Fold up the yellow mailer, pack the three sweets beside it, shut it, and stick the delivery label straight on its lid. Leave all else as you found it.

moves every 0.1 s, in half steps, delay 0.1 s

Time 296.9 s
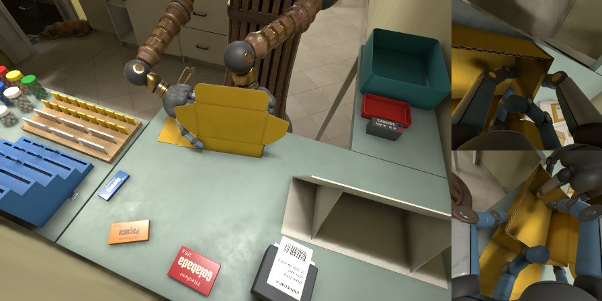C555 R486655390579556476469503405147t500437676i590500679m498604679r526500613e472577494 L533654375535592483563490577051t500527684i538499684m513457687r526500613e580577462

hold
hold
Lt500500497
Lt500504498
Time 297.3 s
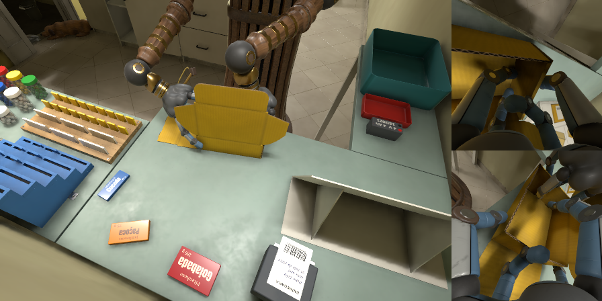C555 R486655390579556476469503405147t500437676i590500679m498604679r526500613e472577494 L534654375534592482564492577045t500521680i537498684m512456687r526500613e581577462

Lt500506499
Lt500502498i501500499m489495500
Rt500501499m502498500 Lt500495497i494500500m489510499
Rt500502498m503497500 Lt500489497m489514497
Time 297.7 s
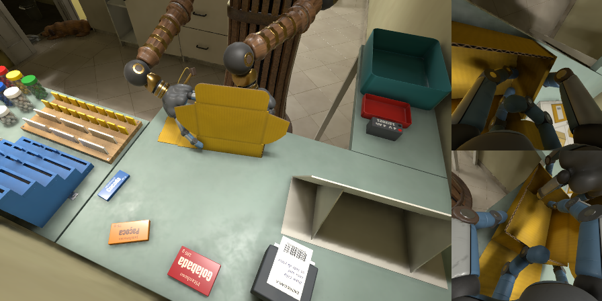C555 R486655390580556476470503405147t500437676i590500679m499603679r526500613e472577494 L533655374535592482563491577048t500528678i537500684m512460685r526500613e580577462

Rt500503497m504497499 Lt500488499m489512498
Rt500505497m503495500 Lt500491501m489515496
Rt500506498m501493501 Lt500490500
Rt500506500m499490503 Lt500488497i498501500
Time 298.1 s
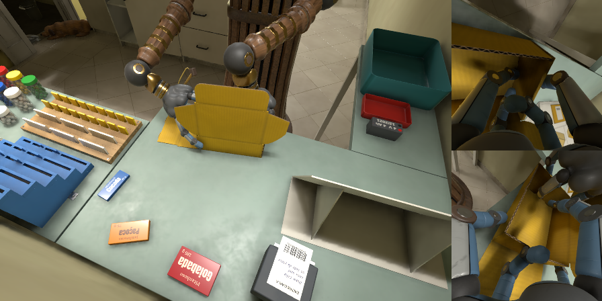C555 R486656390579556476469504405148t500438674i590500679m502605677r526500613e472577494 L534655375536592483563490577043t500523681i533500685m509461686r526500613e580577462

Lt500488494
hold
Rt500499501m498496502
Rt500499502m498493503
Rt500499503m497492504
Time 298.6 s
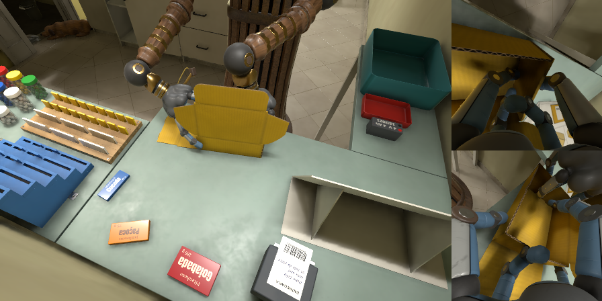C555 R486655390580556476469504405149t500438675i590500679m501606677r526500613e472577494 L534655374536592482563490577037t500518679i532500685m509461686r526500613e580577462

Rm497490504
Rt500502501m498488504 Lt500505500i506500500m492499499
Rt500504498m498487503 Lt500509500i488500497m491512497
Lt500509499i488500497
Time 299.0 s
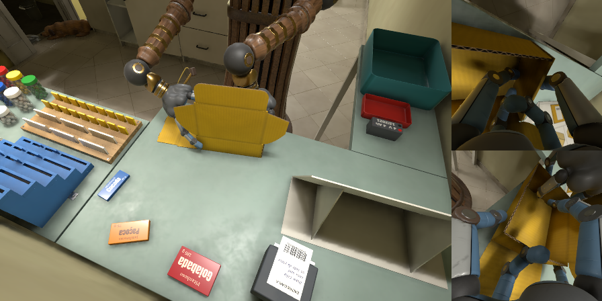C555 R486655390579556476469503405149t500436678i590500679m499604679r526500613e472577494 L534655374536592483563490577039t500521679i534500685m508462685r526500613e580577462

Rt500504497m501499499 Lt500507499m492512498
Rt500507496 Lt500501499i495500499m492508498
Rt500510496m500501498 Lt500493500i498501500m492507498
Rt500512496m498499499 Lt500491501i500502500m491506498
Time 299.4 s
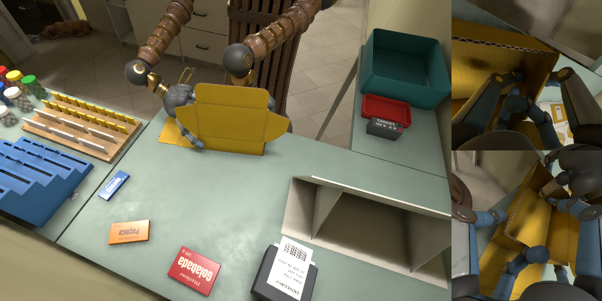C555 R486655390579556476469503405149t500436675i590500679m502605678r526500613e472577495 L533655374537592483562489578039t500529678i525500683m506470684r526500613e580577461

Rt500511497m497495500
Rt500509500m495490503
hold
hold
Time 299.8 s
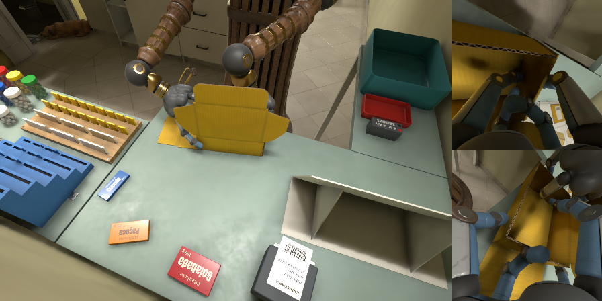C555 R486655390580556476469504405148t500440674i590500679m500608676r526500613e472577494 L533655374536592483562490578035t500523680i525500683m505469685r526500613e580577461

Lt500498498i497501499m492509497
Lt500497496i495501499m492511496r501500500
Lt500496495i502500499m495497499
Lt500495495i488499495m495512496
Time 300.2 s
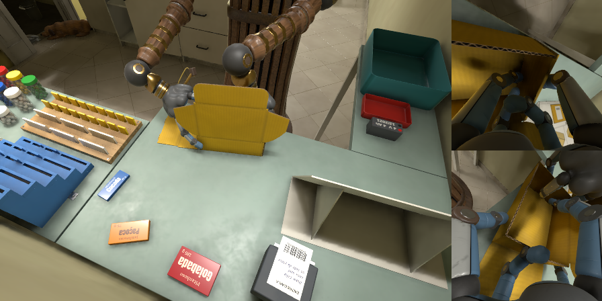C555 R486655390580556477470503405148t500440675i590500679m500607677r526500613e472577494 L533655374536592483562490578034t500523678i524501683m504469685r526500613e580577461

Lt500494496m495511497
Lt500494498i488500496r499501501
Lt500494500i493501497m495509497r498501502
Lt500493501m495508497r497502503
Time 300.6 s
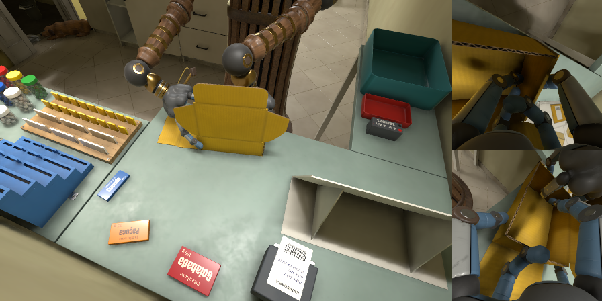C555 R486655390580556477470503405148t500440675i590500679m500607677r526500613e472577494 L534655374536592483562490578031t500521677i521499682m504471685r527500612e580577461

Lt500493501i494503498r497501504
hold
hold
hold
L503506501499496490500
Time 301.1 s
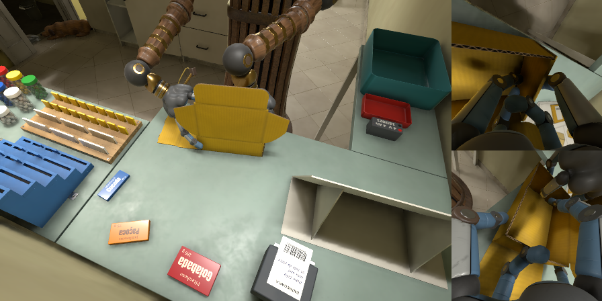C555 R486655390580556476470503405148t500440675i590500679m500607677r526500613e472577494 L534655374536592483562490577032t500521681i521498683m505469685r525501613e580577461

L501512502497496484500
L501518502498496486500t500501497r502499499
L503526501t500506499r504498498
Rt500496500m501491503 L507534502t500509499r505497496
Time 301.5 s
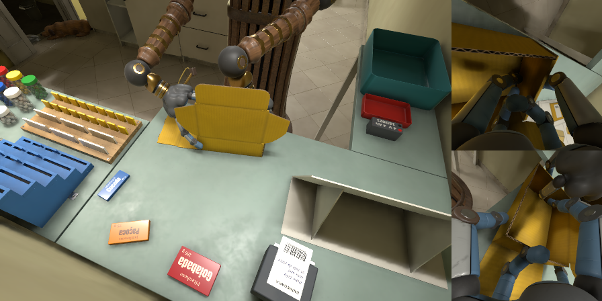C555 R486655390580556476470503405148t500440675i590500679m499607677r526500613e472577494 L534656374541589481562487577034t500523681i522497683m506470684r524501614e578576460

Rt500494500m501489504 L509538503t500503498e481496493
Rt500493500m502489504 L512538505t500493495r501499503
Rm500488504 L514540506t500481492r496501509
Rt500501500m499486503 L517540507
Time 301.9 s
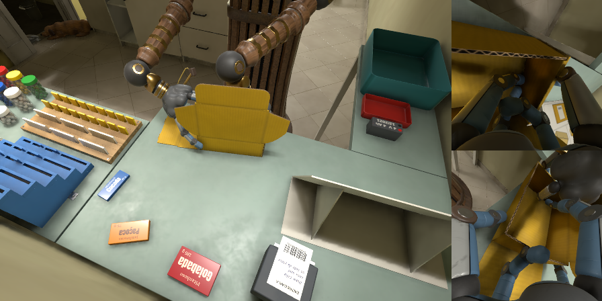C555 R486655390580556476469503405151t500435675i590500679m501605678r526500613e472577494 L533659373541589482563487577037t500532679i519500681m504476682r530498607e576576459

Rt500504500m498485503 Lt500490500r495502505
Rm497485503 Lt500493502r495504505
Rt500503500m497485503 Lt500493502
Rt500504500m496485503 Lt500491501r496504508
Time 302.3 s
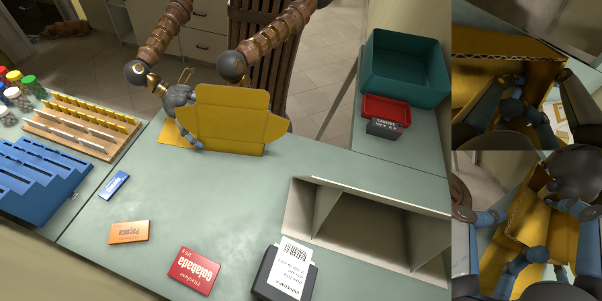C555 R486655390579556476469503405148t500436676i590500679m501604679r526500613e472577493 L533659374541589480564487576036t500531681i518500681m504475682r529498605e576576459

Rt500506500 L518544505t500486497r497504511
Rt500508499m496485503 L518548505t500479492r497504512
Rt500509499 L518550505
Rt500509498m497485503
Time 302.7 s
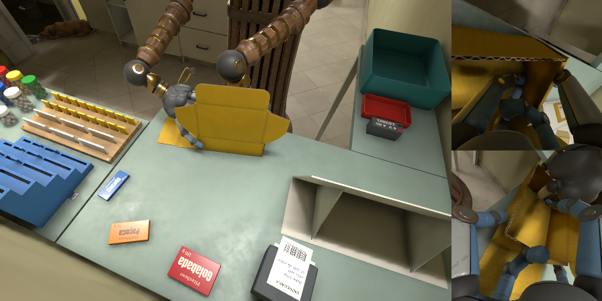C555 R486655390580556476469503405147t500438676i590500679m499604678r526500613e472577493 L533659374541589480565487575037t500531683i518500681m503475682r529498606e576576459

Rt500509498 Lt500490496r496503509
Lt500484492r496504510
Lt500501497i506500500m500494500r496504511
Lt500510499r496504512
Lt500510499i506499500
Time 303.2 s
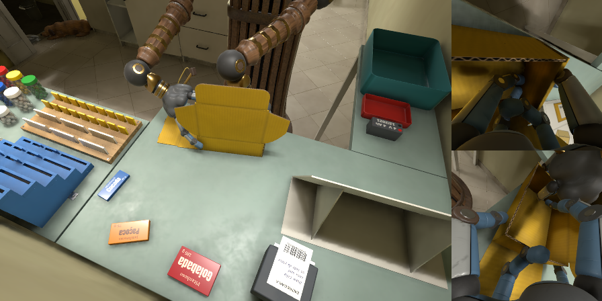C555 R486655390580556476470503405147t500439676i590500679m499606678r526500613e472577493 L533659373541589479565488575033t500528680i518500681m503476682r529498606e576576460

Lt500513500i506496500m500494500r496505512
L520548508t500511502i506494500m498494500r496505512
Lt500508504i506492500r496505512
Lt500498504i506490500m495493501r496505512
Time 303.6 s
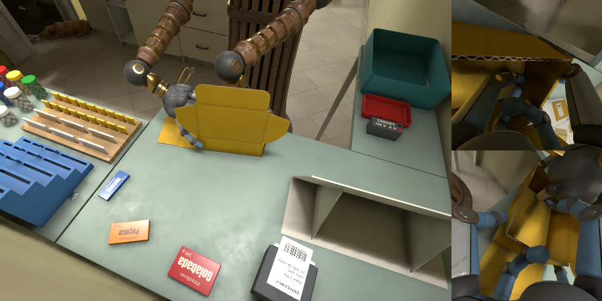C555 R486655390580556476470503405147t500439676i590500679m500606678r526500613e472577493 L533659373543587478563488577048t500543680i521502679m505476680r529499608e575576459

hold
Lt500486498i510498502m497488503r496501506
Lt500478493i510497502m495486504r495503506
Lt500474490i510497502m493485504r495504506
